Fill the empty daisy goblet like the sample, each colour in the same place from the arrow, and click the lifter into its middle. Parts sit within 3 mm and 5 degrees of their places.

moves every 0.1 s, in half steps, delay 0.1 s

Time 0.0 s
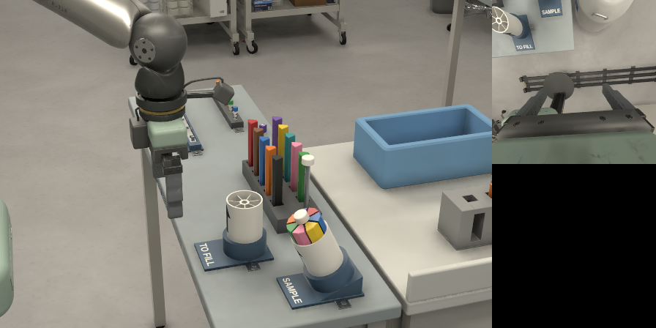C528 R470649494500600500527500404110e389565527

hold
R500494500
R500480500e500482500
R500464500e500464500
R500456500e500456500
R500456500e500458500
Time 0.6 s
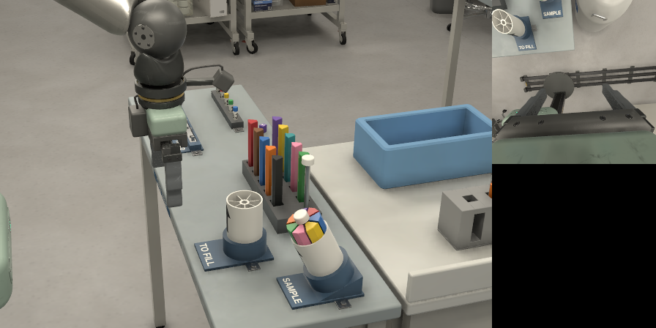C528 R470641494500600500527500404110e389558527

R500462500e500460500
R500478500e502470501
hold
hold
hold
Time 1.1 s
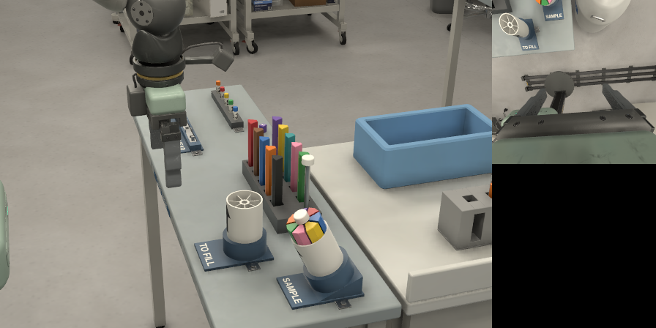C528 R470636494500600500527500404110e389552527

R500498500
hold
B500503500
B500514500
B500530500
B500544500
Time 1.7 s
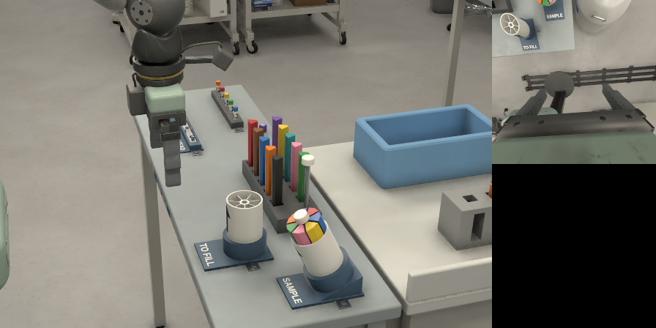C528 R468636500500600500527500404110e388552533

B500550500
B500549500
B500542500
B500529500
B500512500
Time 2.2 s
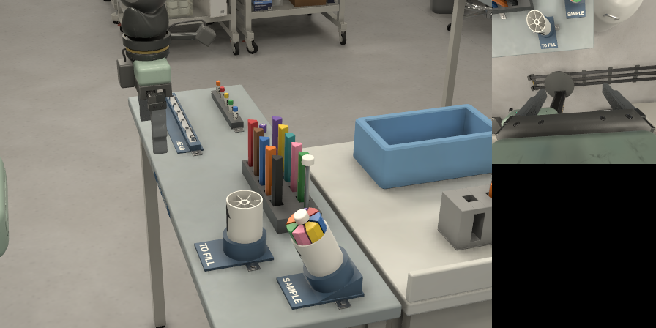C528 R462636522500600500527500404110e381552556

hold
hold
hold
hold
hold
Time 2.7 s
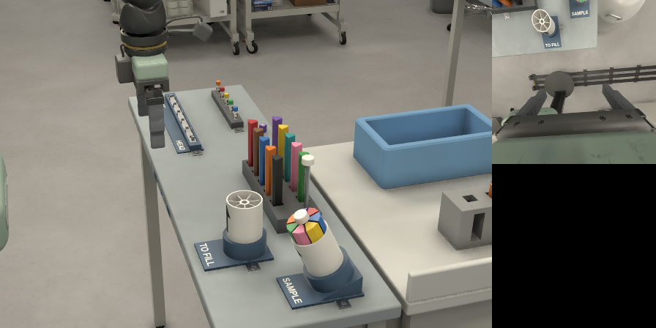C528 R461636523500600500527500404110e381552556

R514508508500500500460
R529516519500500500460
R552528535500500500460
R571538547500500500460
R583546555500500500462
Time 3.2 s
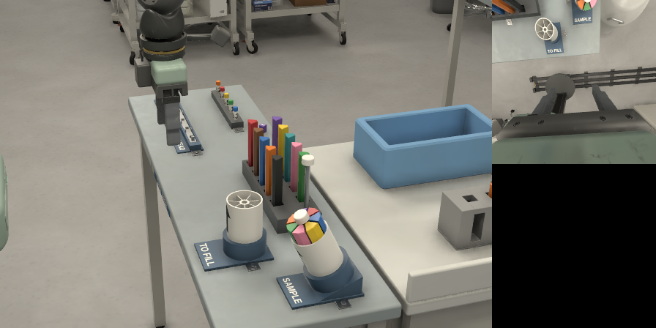C528 R472642530500600500527500404041e392555560

R586548558
R586548558
R586548556
R586548556
R585546556
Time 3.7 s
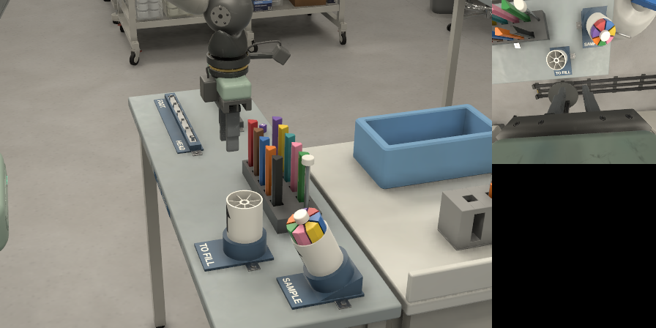C528 R496655546499600500527500404032e414567567

R576542552
R563536541
R544524529
R527514519
R512504508
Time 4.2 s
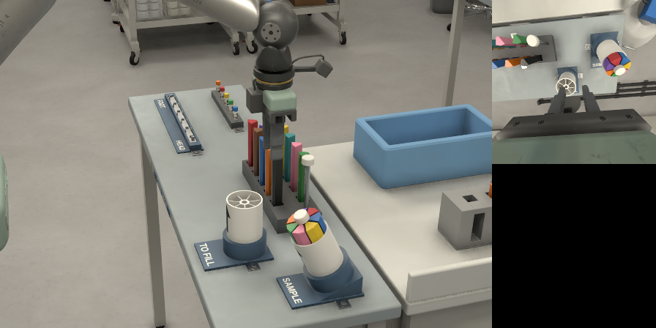C528 R511664556500600500527500404032e426578571

hold
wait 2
R500500500
R504502511500496500500
R512506527500490500500
R519512546500468500500
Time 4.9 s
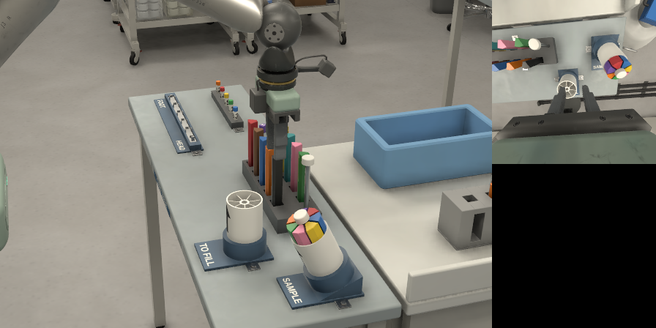C528 R512664558500600500530500404032e427579572

R524516563500438500500e518522519
R530516570500416500500
R531516573500408500500
R529516568500408500500
R526516569501408498500
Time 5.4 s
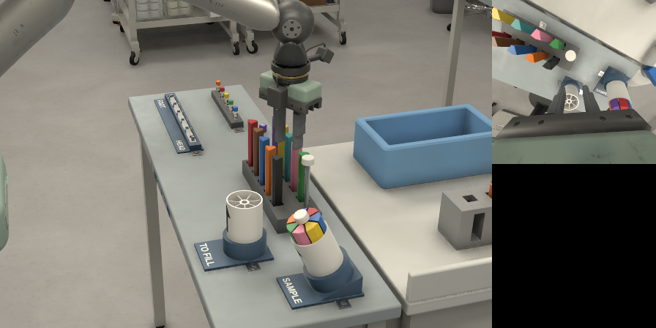C528 R520668576500600500583500445032e433586575

R526522569501408498500
R527530567500408500500
R525548557500424500500
R518570539500452500500
R510570522501476498500
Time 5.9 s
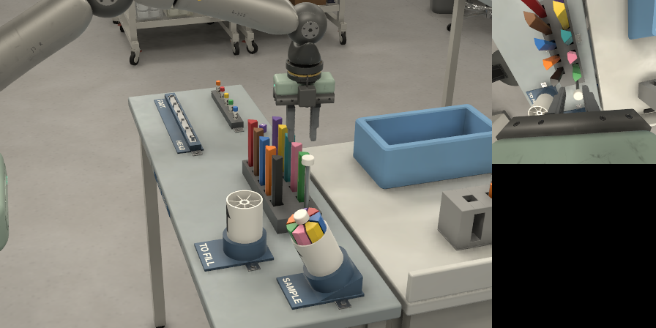C528 R526678593500600500598500521032e441599578

R503552508501490498500
R499528502
hold
R500502500
hold
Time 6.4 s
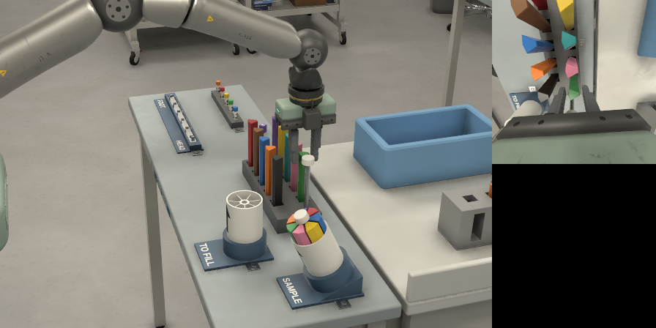C528 R527688595500600500596500528032e443602578

hold
R500500500500500500484
hold
hold
hold
R500490500
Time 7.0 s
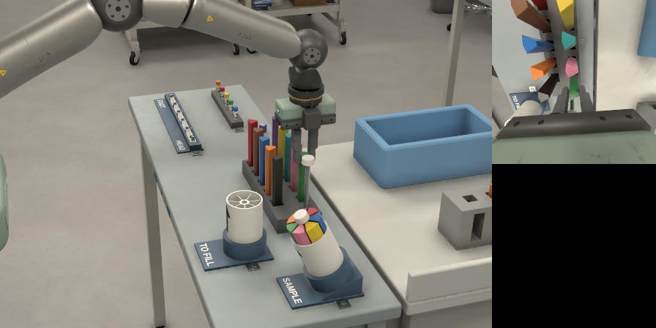C528 R527688595500600500596500528020e442601578

R500472500500500500495
R500444500
R500412500
R500390500
R500384500
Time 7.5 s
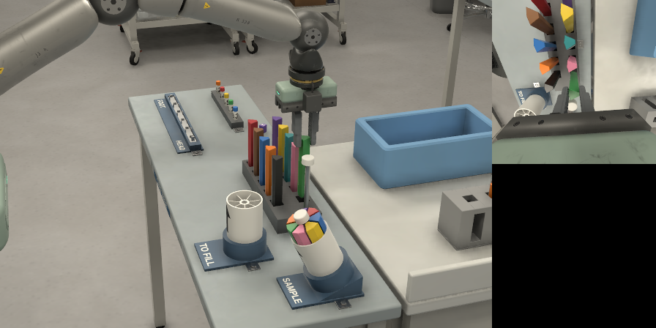C528 R527673595501600500596499528020e439596577

R494390493
R482400481e478466495
R463426459
R438458437
R422482419499502502500
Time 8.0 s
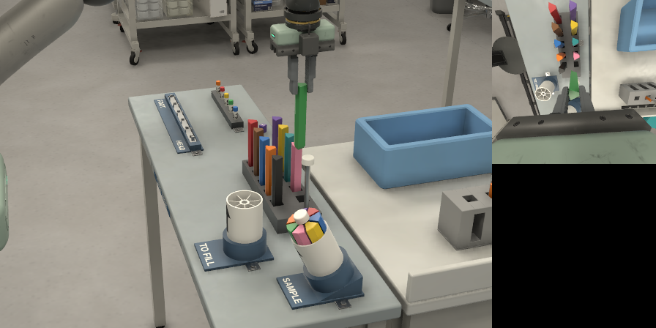C528 R519647586501600500596499528020e429582573

R418494415
R420502416
R418506415
R429520424
R445542442
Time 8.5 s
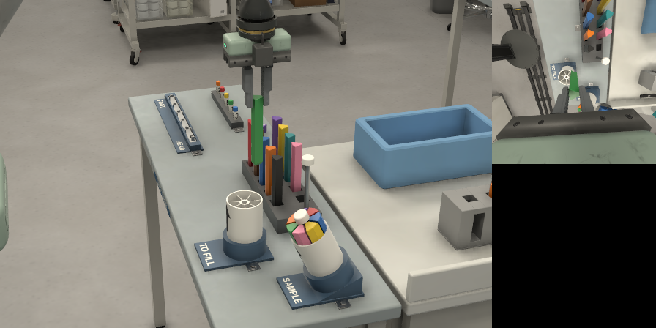C528 R499647565500600500596500527020e410564563

R465550465
R483540484
R495524496
hold
R502502501
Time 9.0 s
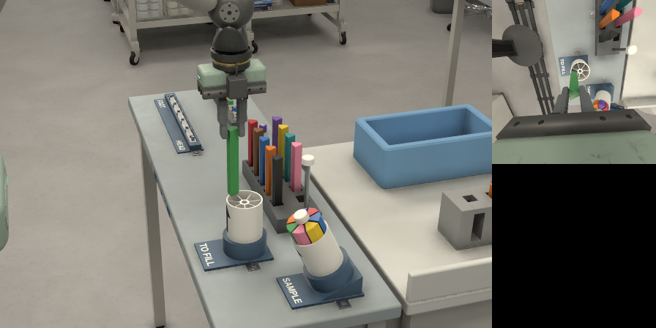C528 R492657559500600500596500527020e409563561

hold
hold
hold
R500506500
R499516502
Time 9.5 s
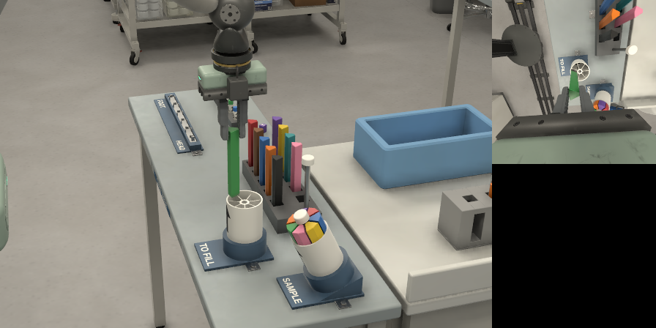C528 R493657559500600500596500527020e409564561

R499530502
R500544500
R502568501
R500588500
R500590500e536526507
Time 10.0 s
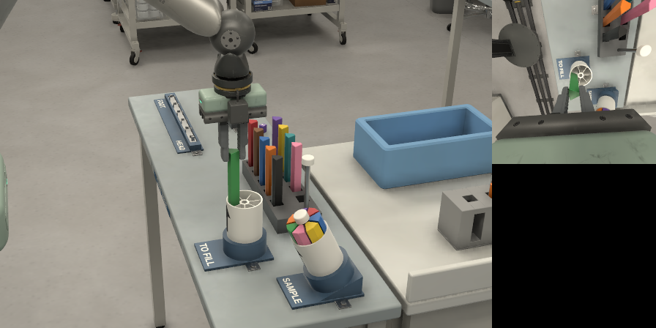C528 R493673559500600500596500527020e415568561

R500578500e533526508
R500554500e524518504
R500534500e515512500
R500516500e506506501
hold
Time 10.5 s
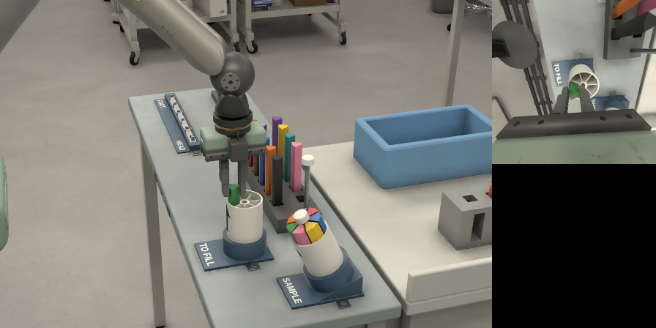C528 R492686559500600500596500527020e421572563

hold
R500500500500500500512
hold
hold
hold
R500488500
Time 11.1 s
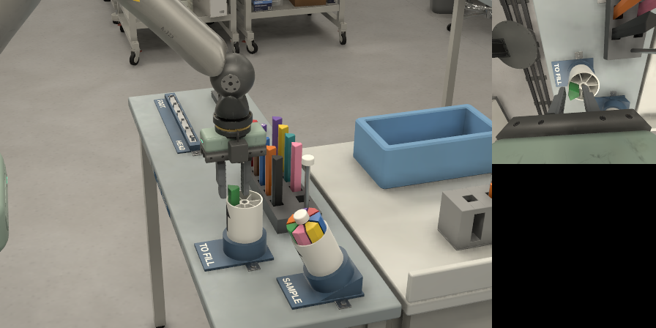C528 R492686559500600500596500527032e421572563

R500470500
R504452511
R511440529
R523448556
R536470586
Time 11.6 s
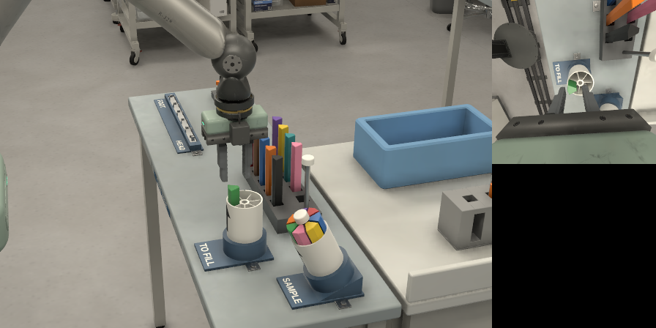C528 R495674565500600500596500527032e417569565

R544490607
R546498613
R545506610
R544518607
R535538588
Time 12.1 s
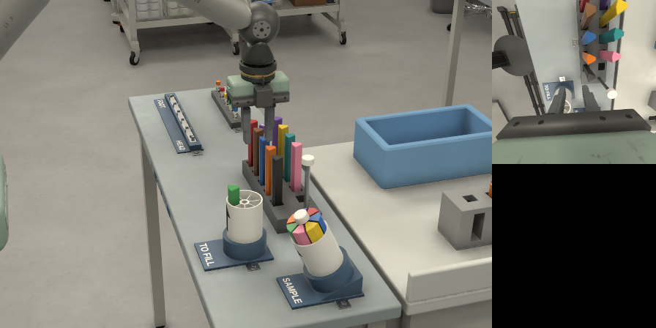C528 R506674593499600499596501527032e426580577

R521562556e530546535
R511566525e522534523
R504548506
R500526500
R500510500
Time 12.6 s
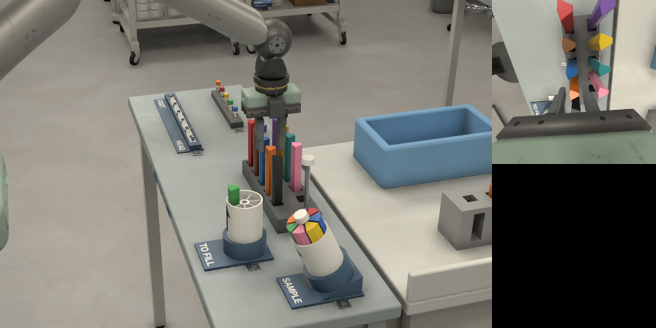C528 R510687603500600500596501527032e432588583

hold
hold
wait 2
R501500498
hold
hold
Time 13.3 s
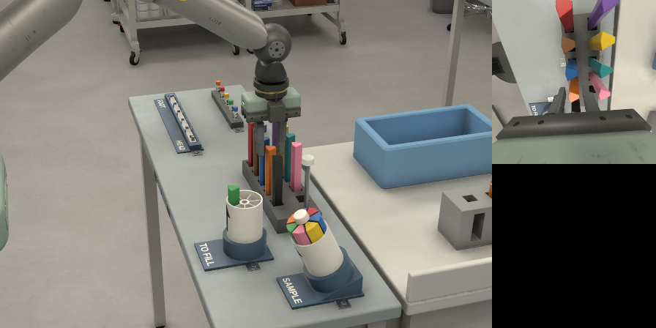C528 R510688603500600500596500527032e432588583

hold
R498500499500500500485
hold
R500500500
R500500500500500500495
R500490500500500500495
R500472500
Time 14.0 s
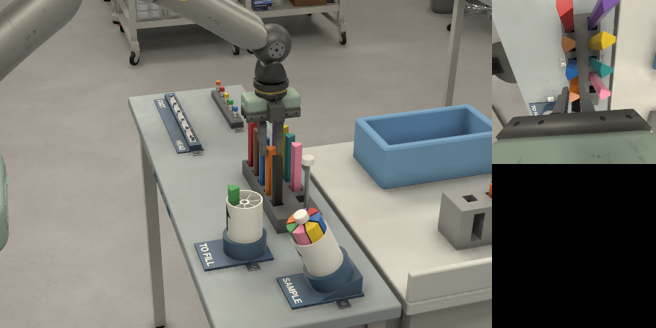C528 R510688603500600500596500527020e432588583

R500442500
R502410501
R500390500500510500500
R500382500500526500500
R496388489500538500500
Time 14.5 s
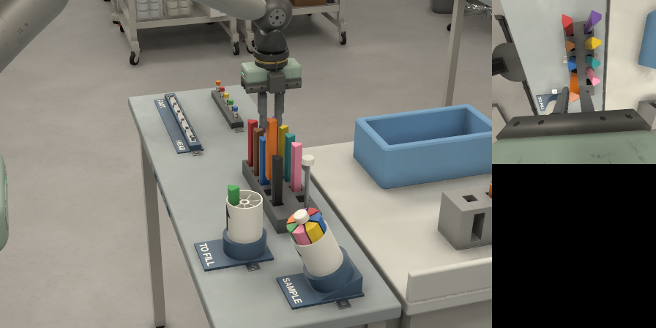C528 R510666603500600500598500521020e426580581

R489400475500548500500
R477426448502554501500
R463460416502556501500
R456484393500558500500
R453496389499558502500e452462474
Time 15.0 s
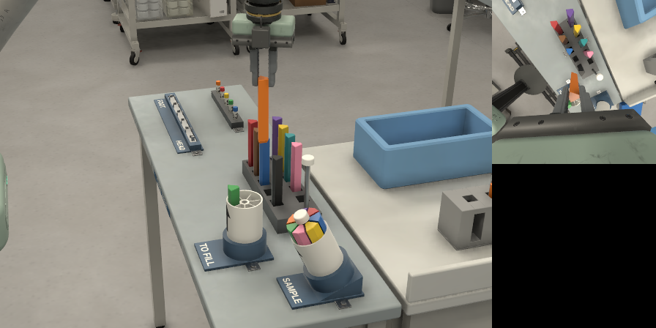C528 R504646588501600501596500473020e414569574

R456506397499550502500
R461516410499534502500
R471520432500520500500
R486524467
R496522489
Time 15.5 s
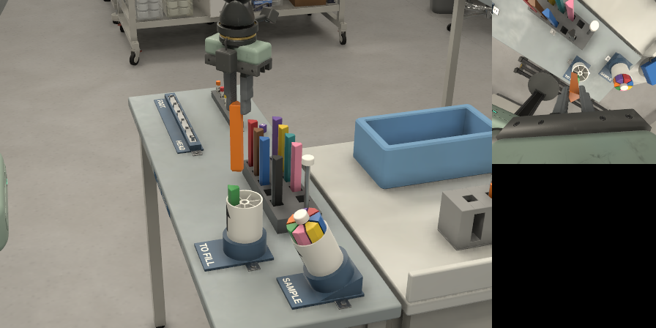C528 R494649565500600501581500442020e408563569

R499510497497500501500
hold
R500500500500500500500
hold
R500504500
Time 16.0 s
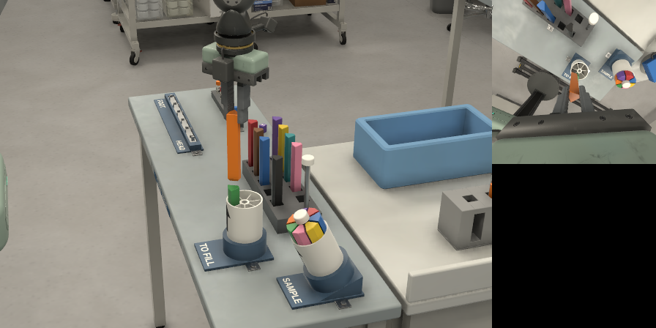C528 R494651564500600500581500441020e408564569

R501510503
R501522503500502500500
R500534500
R500544500
R500552500
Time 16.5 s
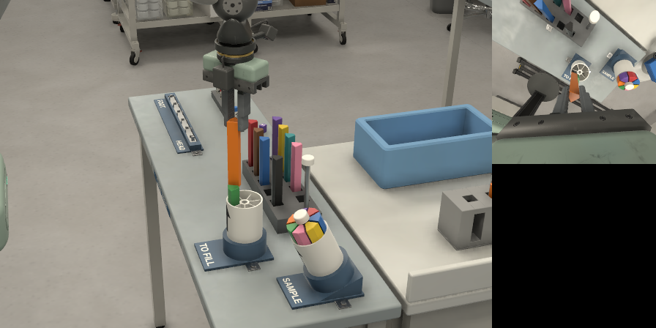C528 R494658564500600500581500441020e410565569

R500564500
R500584500
R502590501
R500584500
R500564500
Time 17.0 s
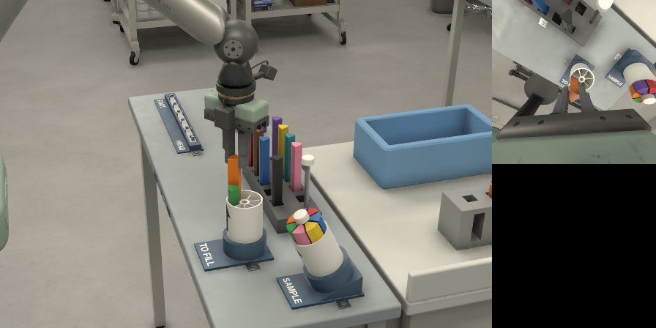C528 R494678564500600500581500441020e419571571

R500542500
R500522500
hold
hold
R500500500
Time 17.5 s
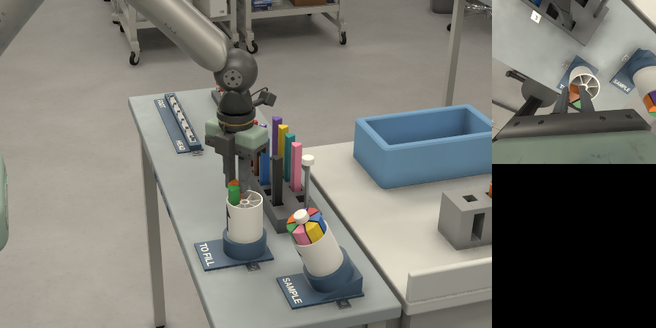C528 R494686564500600500581500441020e422574571

R500500500
R500500500500500500512
hold
hold
hold
R500490500
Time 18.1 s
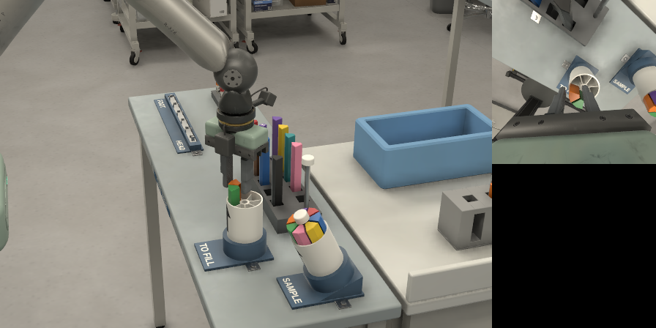C528 R494686564500600500581500441032e422574571

R500470500
R503450512500498500500
R509438533500496500500
R518448563500486500500e487496525
R525472595500472500500
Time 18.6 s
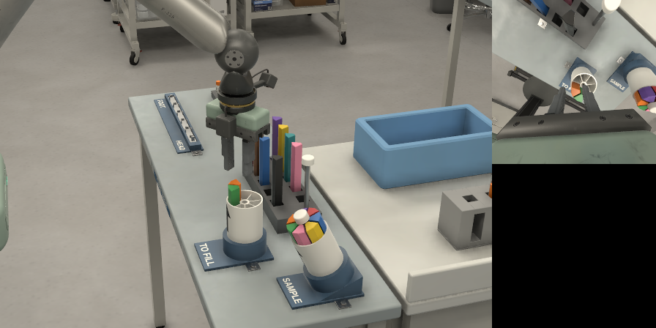C528 R495675569500600500582500443032e417571573

R532490615500460500500
R534498619500454500500
R534500619500452500500
R534502620500452500500
R532502620500452500500
